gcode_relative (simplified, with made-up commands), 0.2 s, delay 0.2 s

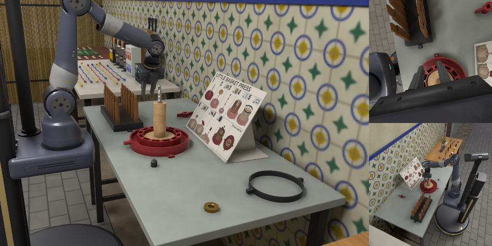R 433 81 210, -4 32 -95, 99 12 0, 33. Base. Camera -16 -1335 587, 38 86 -33, 92 -40 3

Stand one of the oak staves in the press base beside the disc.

G91 G1 X-5.3 Y32.9 Z-32.9 A-5.6 B-0.5 C-2.6 S32.1
